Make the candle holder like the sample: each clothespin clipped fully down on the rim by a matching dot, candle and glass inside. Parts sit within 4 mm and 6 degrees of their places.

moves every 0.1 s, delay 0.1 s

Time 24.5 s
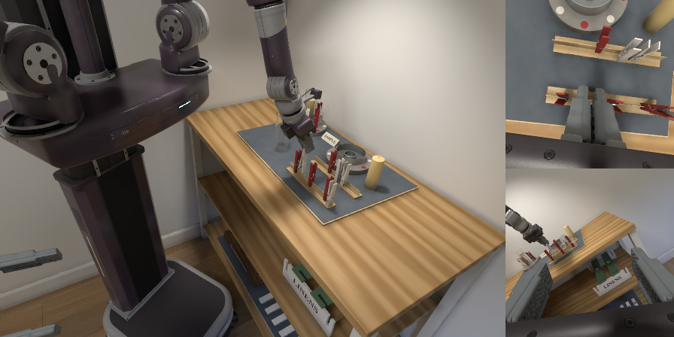C535 R433599314593507536531538413094e384528306 L547615443543588519541500409007e497502439

L526464508501512500500
L533476509501516500500e512483513
L534488510500517500500
L535495509499517500500
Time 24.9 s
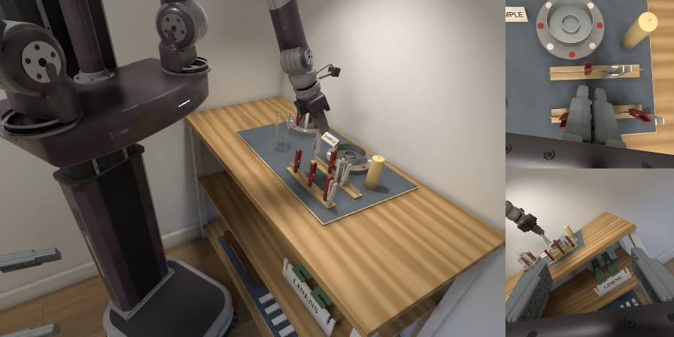C535 R433599314593507536531538413094e384528306 L558602446546588511522501403007e498490444

L535498509500517500500
L535499509500517499500
L534500510500518499500
L533502510499517500500
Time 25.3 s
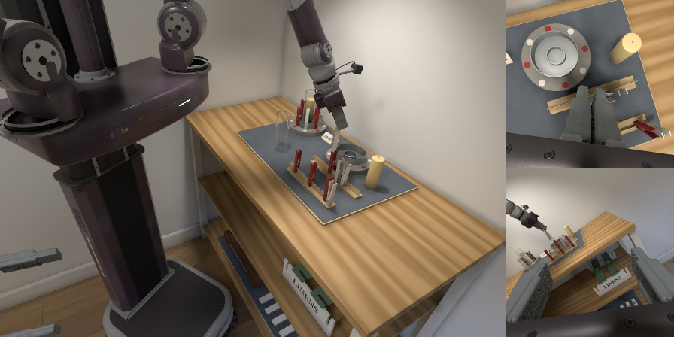C535 R433599314593507536531538413094e384528306 L573602451547588499497500400007e505493451

L533505510499517500500
L531515509500516499500
L527524507500513499500
L517525504500508499500
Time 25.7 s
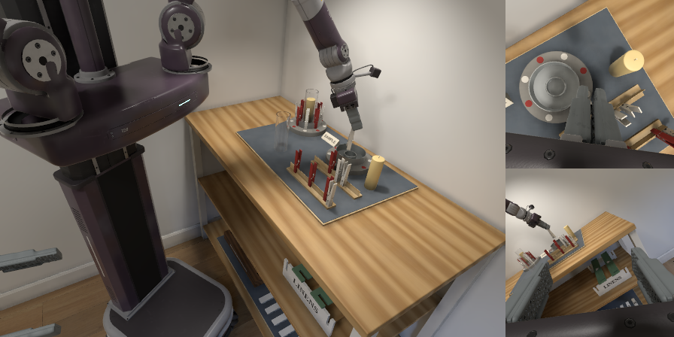C535 R433599314593507536531538413094e384528306 L586607455545589488473500404007e512502457

L508520502500504499500
L501512501
hold
hold
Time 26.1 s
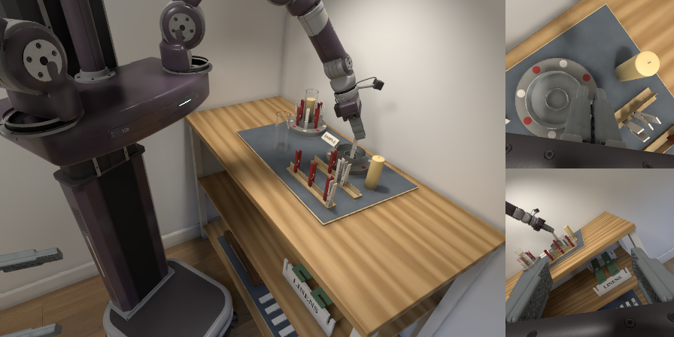C535 R433599314593507536531538413094e384528306 L589614456544588485467500405007e516512459

hold
L499505501499499500500
L499511502499498500500
L499514502
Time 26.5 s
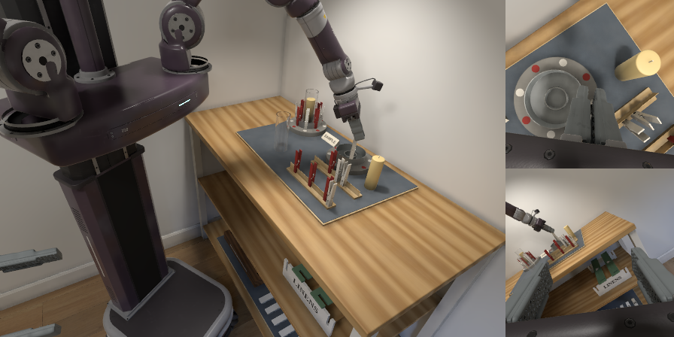C535 R433599314593507536531538413094e384528306 L589616456544588485468500405007e516513459

L499514502
L499513501
L500511501
L500506500
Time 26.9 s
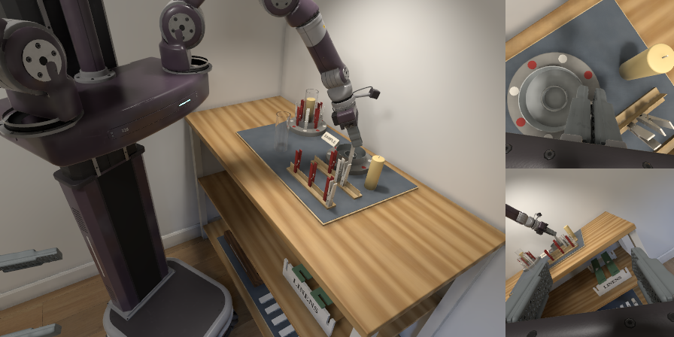C535 R433599314593507536531538413094e384528306 L589622457545588485469500405007e517518459

L499502501
hold
hold
L499501500500500500520
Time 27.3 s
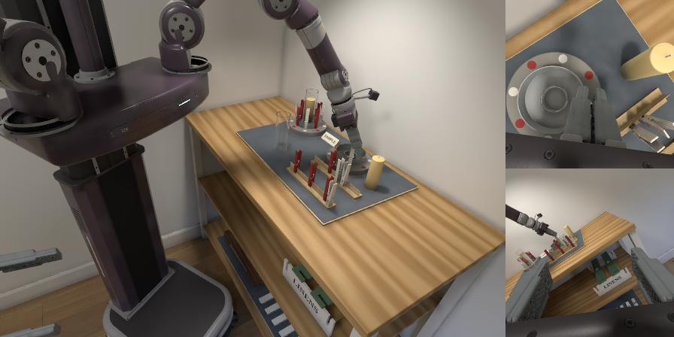C535 R433599314593507536531538413094e384528306 L589622457545588485469500405007e517520459

hold
hold
hold
L499498501
L498489501500501500500
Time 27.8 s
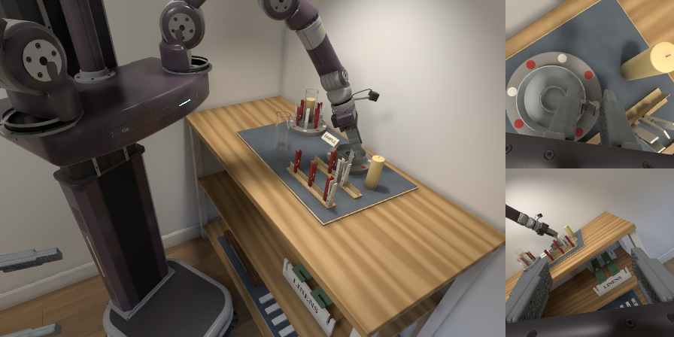C535 R433599314593507536531538413094e384528306 L589623457545588485469500405027e517520459

L495479500500503500500
L486472498500507500500
L474472496500512501503
L467479496500516501500
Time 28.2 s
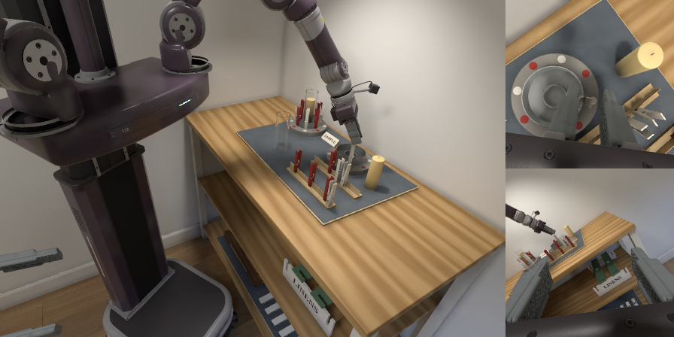C535 R434599314593507536531538413094e384528306 L586615456544588483465500407027e514514459

L464488495499518501500
L463496495499518501500
L463499495500518501500
L463501495500519501500
